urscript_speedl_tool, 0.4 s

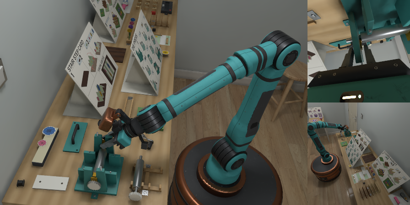R -111 878 747, -74 67 6, -8 0 -100, 31. Camera 1783, 6 66 75, 100 -9 0

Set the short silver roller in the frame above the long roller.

speedl(in_tool([-0.062, -0.001, -0.056, 0.00, 0.00, 0.00]), a=5)
rq_move(183)
